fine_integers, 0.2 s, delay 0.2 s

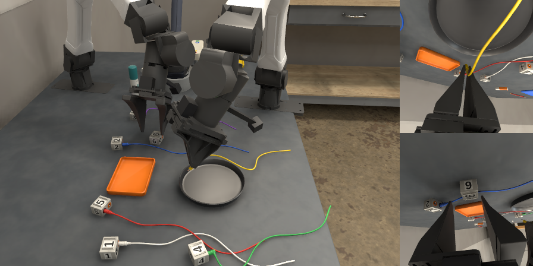R 302 28 35, 57 -4 -82, 2 100 -3, 47. L 439 165 67, 28 -49 -83, 85 52 -2, 5. Camera 897 274 464, -80 -17 -57, -21 98 -1
30231,2763,3487,173,25373,-476,4747,43941,16490,6728,12648,22766,-4122,544

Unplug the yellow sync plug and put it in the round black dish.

30875,-2914,6382,-1723,25116,182,4707,43939,16481,6729,12630,22772,-4125,0
